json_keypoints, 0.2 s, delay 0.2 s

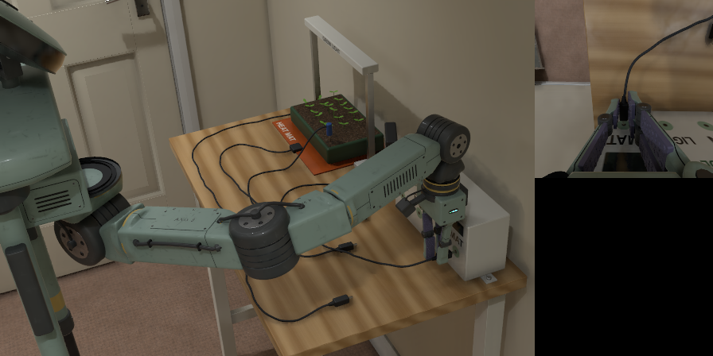R 815 -194 883, 0 0 -100, -1 100 0, 13. Camera 208 -1187 1811, 24 81 -54, 94 -34 -9
{"arm": {"points": [814.7, -194.0, 1003.5, 815.1, -210.2, 883.4, 814.8, -177.5, 883.5]}}

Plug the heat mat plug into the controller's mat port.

{"arm": {"points": [826.0, -193.6, 1003.3, 826.4, -203.5, 883.3, 826.2, -183.5, 883.3]}}
